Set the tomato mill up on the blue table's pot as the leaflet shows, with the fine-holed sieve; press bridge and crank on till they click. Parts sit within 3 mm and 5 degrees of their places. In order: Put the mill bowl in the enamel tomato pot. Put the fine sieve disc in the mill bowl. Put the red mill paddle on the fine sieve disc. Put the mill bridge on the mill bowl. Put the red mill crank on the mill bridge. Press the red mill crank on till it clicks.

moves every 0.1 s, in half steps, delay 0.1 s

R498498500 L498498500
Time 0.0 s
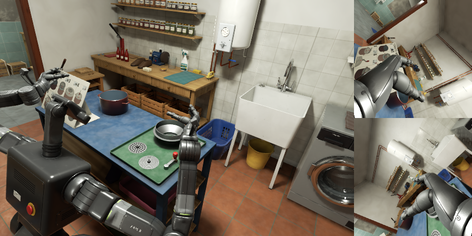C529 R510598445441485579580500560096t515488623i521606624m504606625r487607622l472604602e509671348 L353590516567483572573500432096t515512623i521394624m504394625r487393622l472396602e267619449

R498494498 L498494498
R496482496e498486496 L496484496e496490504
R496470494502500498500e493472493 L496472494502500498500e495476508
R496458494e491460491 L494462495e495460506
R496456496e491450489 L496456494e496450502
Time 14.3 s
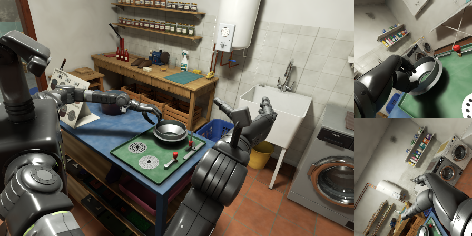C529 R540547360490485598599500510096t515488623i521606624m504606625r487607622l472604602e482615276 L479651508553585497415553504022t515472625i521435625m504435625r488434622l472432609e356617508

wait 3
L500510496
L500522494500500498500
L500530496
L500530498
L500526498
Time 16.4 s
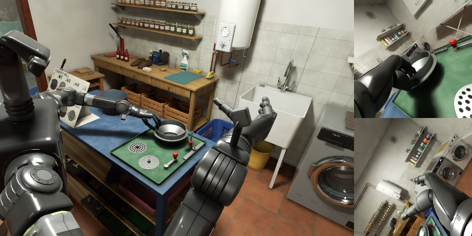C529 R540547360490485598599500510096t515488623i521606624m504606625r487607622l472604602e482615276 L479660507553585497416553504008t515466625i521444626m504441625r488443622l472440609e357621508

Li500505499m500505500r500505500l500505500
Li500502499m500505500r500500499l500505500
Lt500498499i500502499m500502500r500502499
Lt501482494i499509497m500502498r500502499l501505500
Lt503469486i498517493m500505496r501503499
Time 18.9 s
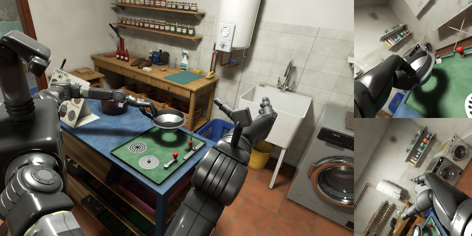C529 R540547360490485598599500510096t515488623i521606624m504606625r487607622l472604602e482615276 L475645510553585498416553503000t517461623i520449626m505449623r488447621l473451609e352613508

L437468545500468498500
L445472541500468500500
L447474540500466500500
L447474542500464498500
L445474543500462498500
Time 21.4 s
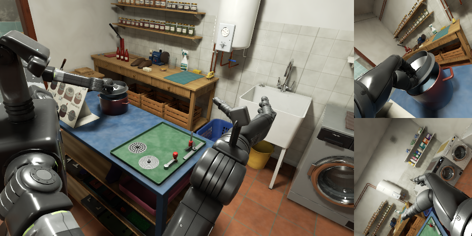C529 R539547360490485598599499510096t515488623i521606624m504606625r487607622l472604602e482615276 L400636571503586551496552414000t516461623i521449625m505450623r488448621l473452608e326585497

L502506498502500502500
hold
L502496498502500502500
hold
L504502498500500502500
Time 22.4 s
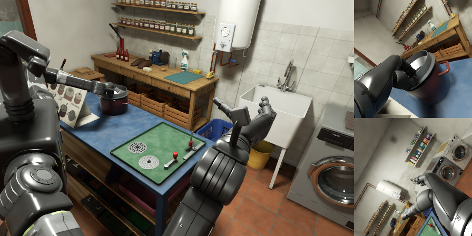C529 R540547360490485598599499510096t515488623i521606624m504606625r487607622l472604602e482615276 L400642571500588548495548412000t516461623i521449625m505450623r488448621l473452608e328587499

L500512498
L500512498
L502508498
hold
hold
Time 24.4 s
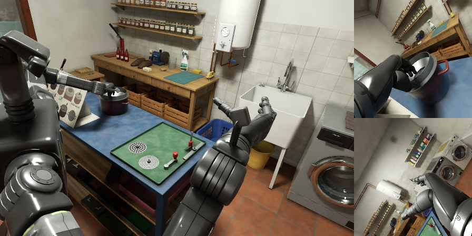C529 R540547360490485598599499510096t515488623i521606624m504606625r487607622l472604602e482615276 L400641571500588548495548412016t515469625i521438626m504438625r488438621l472436609e328587499

L502462498
L502472500
hold
L500496500
hold
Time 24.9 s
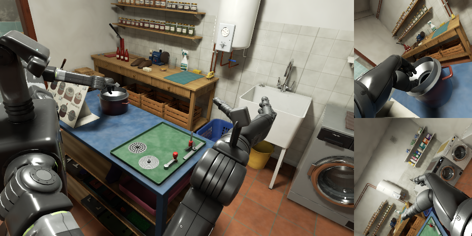C529 R539547360490485598599499510096t515488623i521606624m504606625r487607622l472604602e482615276 L400634571500588548495548412015t515468624i521438626m504438625r488438621l472436609e327586498

hold
hold
hold
L504498500
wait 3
Lt500502501i500497501m500499500
Lt499513502i501484503m500490502r500506497l501502499
Lt500529502i502469502m500475503r502519481l505515491
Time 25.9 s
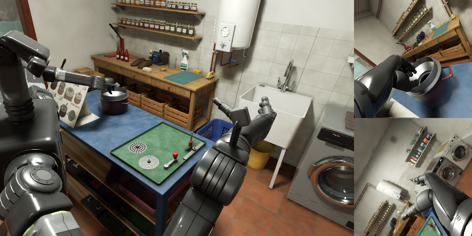C529 R539547360490485598599499510096t515488623i521606624m504606625r487607622l472604602e482615276 L401634571500588548495548412018t515470625i521436626m504437626r488438621l472436609e327586498

Lt500537499i502467499m501465501r502522462l507525474
Lt501530496i502474495m502467497r500513455l505521458
Lm502480497r500501469l502508465
Li500493498m501491498r501499488l500500482
Ll500499493
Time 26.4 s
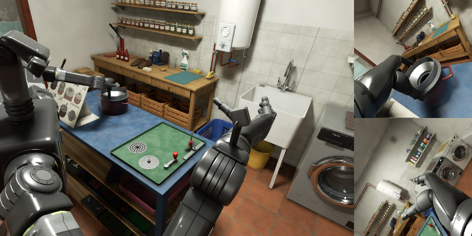C529 R539547360490485598599499510096t515488623i521606624m504606625r487607622l472604602e482615276 L401634571500588548495548412096t515511623i524399626m506395626r489460570l479462565e327586498

Lr501500498l500499497
L506500498t500492501i500503500m500503500r500499496l500499497
L523502490t500486501i500510501m500509500
L546506476500502500500t499484501i500513500m500512500
L569510460502504498500t499487500i500512500m500512500
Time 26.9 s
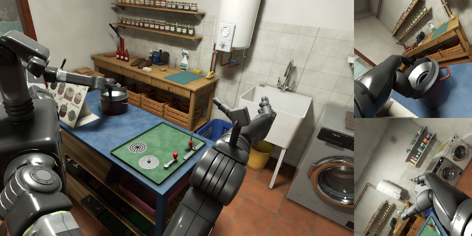C529 R539547360490485598599499510096t515488623i521606624m504606625r487607622l472604602e482615276 L404635569500588548495548412084t516501624i523403626m506400625r490459566l478461560e328587499

L584512449504506494500t500486500i500511500m500512500
L589516439503510492500t500486500i500513500m500512500
L587516433505512488500t500487500i500512500m500512500
L582516427505514486500t500496500i500512500m500512500
L580516425505516486500t500498500i500505500m500511500
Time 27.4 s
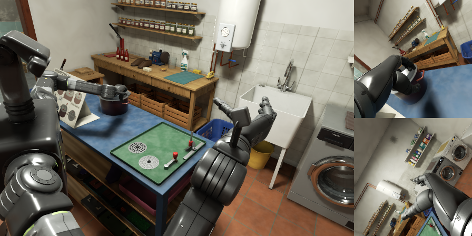C529 R540547360490485598599500510096t515488623i521606624m504606625r487607622l472604602e482615276 L424638556509586550492551414047t515482624i523421625m506418625r490459566l478461560e339599505

L576516424507516483500t500498500i500504500m500505500
L572518418507514481500m500503500
L568520416503514482500i500502500
L565520412501514484500t501491498i500506499m500506498r500500498l501500498e554550504
L561518411497514488500t500497500i500502500m500502500r500501500l501500500e558548501
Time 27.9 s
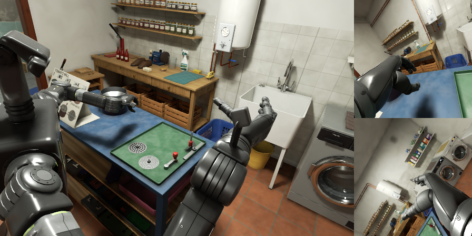C529 R540547360490485598599499510096t515488623i521606624m504606625r487607622l472604602e482615276 L445643534529581551489556418035t515478624i523429625m506428625r490459566l478461560e351613508

L561516409491512491500t500501500i500499500m500499500r500500501e564550499
L557518409488512495500r500500501
L553516407484510501500
L547520406479510508500
L544518404477510512500e583538481
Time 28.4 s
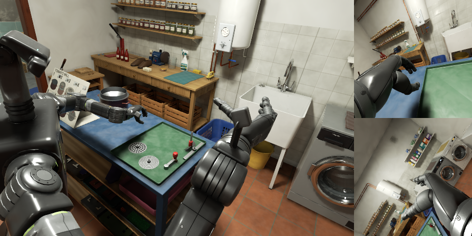C529 R540547360490485598599500510096t515488623i521606624m504606625r487607622l472604602e482615276 L463649506539583539482548414033t515477624i523429625m506429625r490460566l479461560e369627507

L540518402477508514500e588532477
L538520401475508518500e590532471
L534522399476510520500e587532463
L530522399478510520500e588498473
L524524398481508518500e592446491
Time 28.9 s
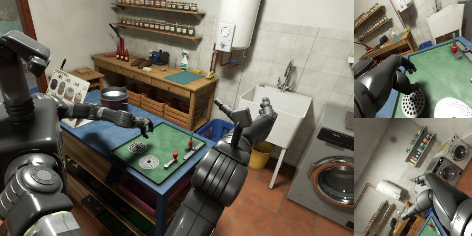C529 R540547360490485598599500510096t515488623i521606624m504606625r487607622l472604602e481615276 L473655478528595516469524408034t515477624i523429625m506429625r490460566l479461560e393636500

L516526402483508517500e588430493
L507530417489504513500e573448484
L503532432493502509500e559470479
L501532458e535482485
L498530480e516490495
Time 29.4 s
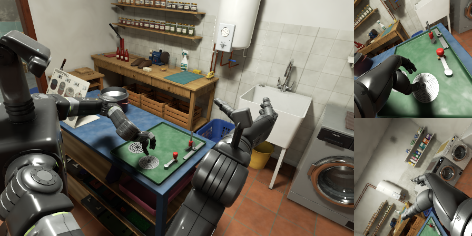C529 R540547359490485598599500510096t515488623i521606624m504606625r487607622l472604602e482615276 L476663455517598505463511408034t515477624i523429625m506429625r490460566l479461560e414624495

L498518494e506494498
hold
hold
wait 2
L496498502
L494498502
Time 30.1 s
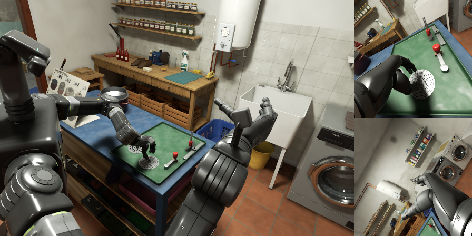C529 R540547360490485598599500510096t515488623i521606624m504606625r487607622l472604602e481615276 L476667453517598504463510408034t515477624i523429625m506429625r490460566l479461560e416623494

hold
hold
L498500500
L498510500e504492502
L498522500e506486502
L498528500e504494500
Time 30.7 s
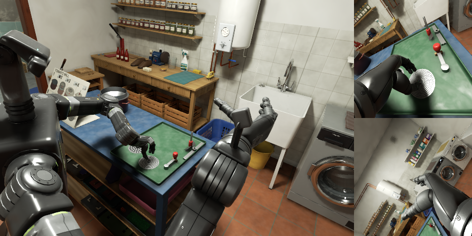C529 R540547360490485598599500510096t515488623i521606624m504606625r487607622l472604602e482615276 L476668453517598504463510408034t515477624i523429625m506429625r490460566l479461560e416622495

L498526500
L496526500500502500500
L496522500
L496512502
hold
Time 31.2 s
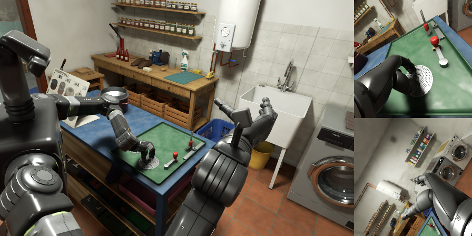C529 R540547360490485598599500510096t515488623i521606624m504606625r487607622l472604602e482615276 L476675453517599504462510408034t515477624i523429625m506428625r490460566l479461560e416623494

hold
hold
Lt500496500i500504500m500504500
hold
Li500504500m500504500
Lt500497500i500504500m500504500
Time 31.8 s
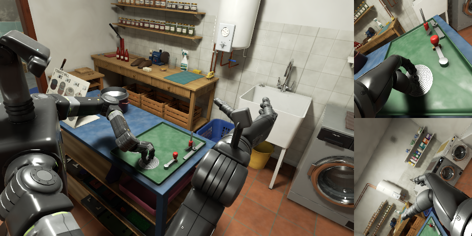C529 R540547360490485598599500510096t515488623i521606624m504606625r487607622l472604602e482615276 L476676453517599504462510408027t515474624i523433625m506432625r490460566l479461560e416623495

Li500504500m500504500
Lt500497500i500505500m500504500
Lt500497500i500505500m500504500
Lt500497500i500505500m500504500
Lt500496500i500505500m500504500
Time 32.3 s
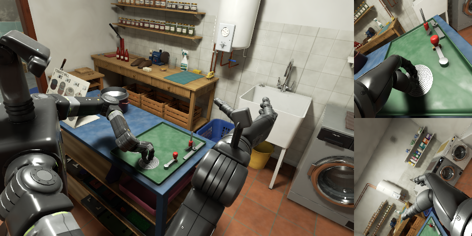C529 R540547360490485598599500510096t515488623i521606624m504606625r487607622l472604602e482615276 L476676453517599504462510408017t515471624i523440625m506438625r490460566l479461560e416623495

Li500505500m500504500
Lt500501500i500501500m500504500
Lm500504500
Lt500498500i500503499m500499500
Lt501489497i499506498m500502498r500500499l500500499
L498500500t501481495i498510497m499506497r500500497l500500497
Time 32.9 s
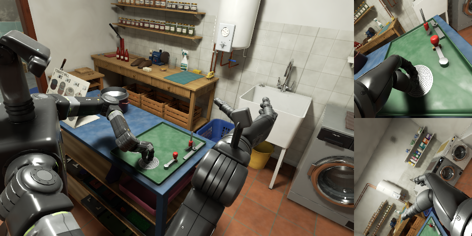C529 R540547360490485598599500510096t515488623i521606624m504606625r487607622l472604602e482615276 L476676453517599504462510408013t515470624i524443626m506442625r490460566l479461560e416623495

Lt502478493i497512496m499509496
L498490500r500500497l501500497
L498474502i498513495m500509496r500500497
L500460502l501499498
L498454502r500500497l500500498e508470505
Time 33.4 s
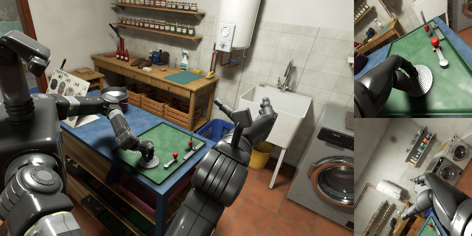C529 R540547360490485598599500510096t515488623i521606624m504606625r487607622l472604602e482615276 L476672453517598504462510408008t514467624i524444626m506443625r490460562l479460556e416623495

L496456504e509456507
L495462508t505480493r500499497l500500498e505450510
L495472508e503462508
Le502480504
L496496502r500499498l500499498
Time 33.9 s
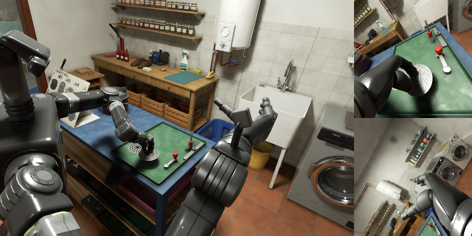C529 R540547360490485598599500510096t515488623i521606624m504606625r487607622l472604602e482615276 L475663454517598504462511408008t514467624i525445625m506443625r490459558l479460553e418613497

hold
hold
L496476502500498500500t506480493r499499499l500499500e502478504
L495450506e504448504
L491426515500494500500e499414510
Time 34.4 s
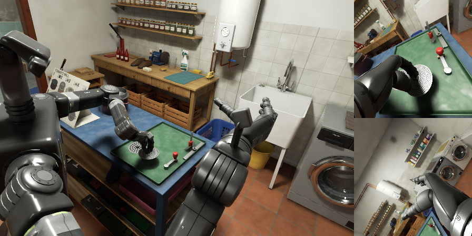C529 R540547360490485598599500510096t515488623i521606624m504606625r487607622l472604602e482615276 L475660455517598504462510408008t514467624i525445625m506443625r490458556l478459551e418610497

L484412525500490500500e487394513
L475408538500484500500e473390512
L468412553500478500500e455390512
L461420565500474500500e439396513
L456432574498472502500e429410510
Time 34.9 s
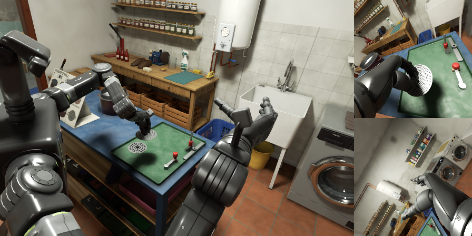C529 R540547360490485598599500510096t515488623i521606624m504606625r487607622l472604602e482615276 L469638465516598507476511404008t515467624i525445625m506444625r489458556l478458551e412583500

L454440580500472502500e422420508
L451450584500472502500i496512495r500499500e418438507
L451458586500472500500e421468512
L449462590500470500500e423496518
L447470593500472502500e427512520
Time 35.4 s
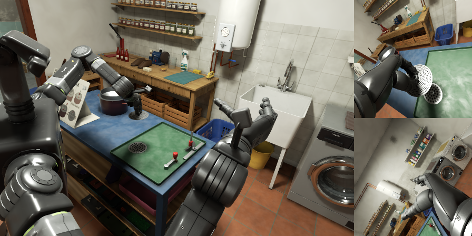C529 R540547359490485598599500510096t515488623i521606624m504606625r487607622l472604602e481615276 L457624487514599510502510401008t516467624i524444626m506444625r490457556l478458551e391566503

L447476593500472502500e431520518
L447480593502472500500e437520513
L447484593502472500500
L447486593502470502500
L447490595502470502500
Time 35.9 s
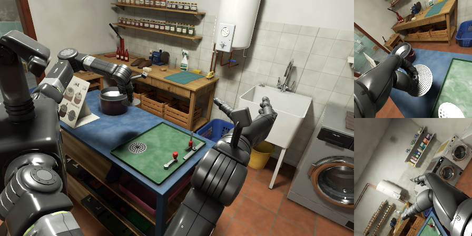C529 R540547360490485598599499510096t515488623i521606624m504606625r487607622l472604602e481615276 L443618512510599513528510404008t516467624i524444626m506444625r490457556l478458551e372571507

L447494595500472502500
L447496593500472500500e462522503
L447498595502472500500
L449502594502472502500
L449506592500472502500
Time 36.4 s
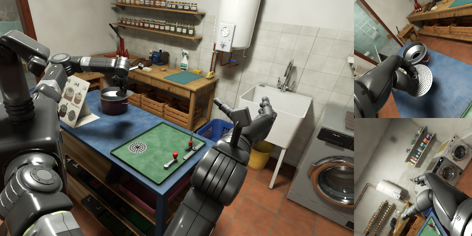C529 R540547360490485598599499510096t515488623i521606624m504606625r487607622l472604602e481615276 L428618538505599515552510415008t516467624i524444626m506444625r490457556l478458551e361578509

L449508592502472500500
L449512592502472500500
L449516592502470500500
L449522592502470502500e512500501
L451526590502472502500e522494502
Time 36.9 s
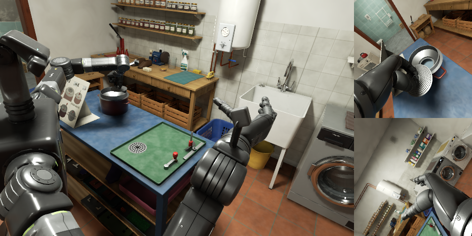C529 R540547360490485598599499510096t515488623i521606624m504606625r487607622l472604602e481615276 L414622564500599515573510432008t516467624i524444626m506444625r490457556l478458551e358583510

L455532586502472500500
L457542584502472500500
L458554580502476500500t503480493
L465564569502480500500
L474566550502486500500
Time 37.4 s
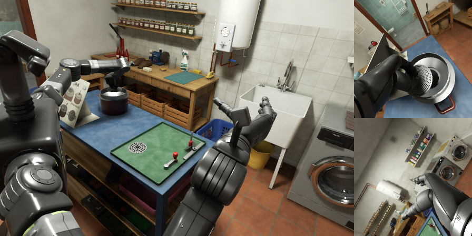C529 R540547360490485598599500510096t515488623i521606624m504606625r487607622l472604602e481615276 L401634586496599514587510452008t516467624i524444626m506444625r490457556l478458551e367584511

L484564531502492500500
L493554517502496500500
L498544506
L502536502502500500500
L500530500
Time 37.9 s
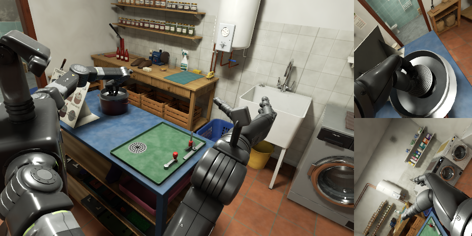C529 R540547360490485598599500510096t515488623i521606624m504606625r487607622l472604602e481615276 L397650593495599514590511458008t516467624i524444626m506444625r490457556l478458551e376591512

L500518498
hold
hold
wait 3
L500496496
hold
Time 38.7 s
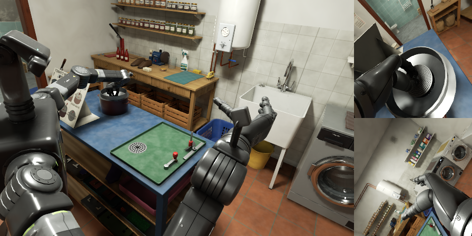C529 R540547360490485598599499510096t515488623i521606624m504606625r487607622l472604602e481615276 L397653593495599515590511458008t516467624i524444626m506444625r490457556l478458551e377593512

L500496498
hold
hold
L502502500t502480493
L502508500498498502500
L500510500
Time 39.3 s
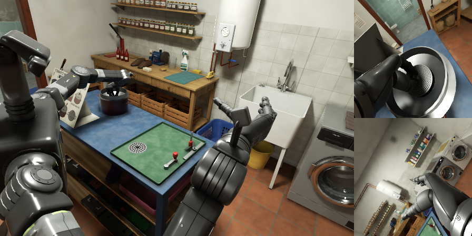C529 R540547360490485598599500510096t515488623i521606624m504606625r487607622l472604602e481615276 L398653593495599515590511458008t515467624i524444625m506444625r490457556l478458551e377593512

L500510502498500500500
L500514502498500500500
L500516500
L500516498
L500514498
